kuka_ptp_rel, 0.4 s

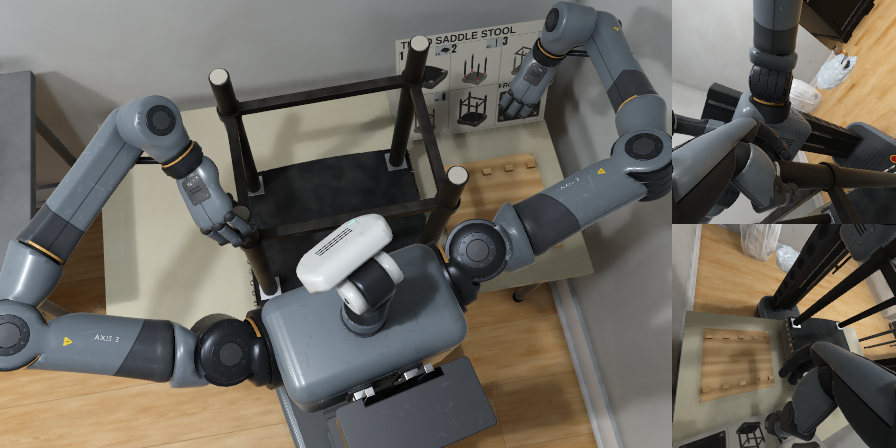R joints 103 110 -125 80 -56 83 32, 416 -549 372, 27 -25 -93, -52 78 -36, 53, tips 17 12 123, 27 81 124, 6 81 124, -16 82 121. L joints 115 92 -96 121 -20 100 41, 287 132 588, -5 -42 -90, 100 -6 -2, 33, tips 14 -21 123, 25 -68 124, 6 -73 125, -14 -65 121. Torso joints 536. Base. Camera -111 105 1550, 32 -12 -94, -36 -93 0

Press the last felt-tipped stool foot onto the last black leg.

R: PTP_REL {A1 0.04, A2 -0.12, A3 0.04, A4 0.08, A5 -0.05, A6 -0.01, A7 0.22}
R: GRIP(52.6)
L: PTP_REL {A1 2.84, A2 9.60, A3 4.40, A4 -5.55, A5 1.65, A6 2.78, A7 7.95}
L: GRIP(52.7)
L: SET_thumb({thumb_x 2.2, thumb_y 8.5, thumb_z 0.1})
L: SET_index({index_x 1.2, index_y -12.7, index_z 1.1})
L: SET_middle({middle_x 0.0, middle_y -8.1, middle_z -0.8})
L: SET_ring({ring_x -1.3, ring_y -14.9, ring_z 0.1})
SET_base({forward -0.1, left 0.0, turn_left -0.06})
